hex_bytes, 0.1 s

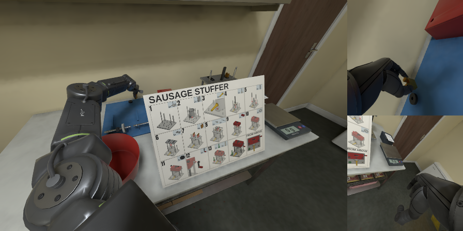R 492 265 76, -1 100 -1, 65 1 76, 29, tips 13 10 91, 13 68 91, 6 36 62, -8 34 55, -18 33 50. L -273 445 746, -24 95 19, -12 17 -98, 10, tips 13 -23 104, 14 -55 105, 6 -37 53, -8 -35 47, -18 -35 43. Base. Head 41 40. Camera 519, 0 65 76, 100 0 0

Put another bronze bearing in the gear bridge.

800800800800800800A2D8008008008008008008008008008008008008008008008D1856745800800800FFF800800800800800800800800800800800800800800800800800800800800
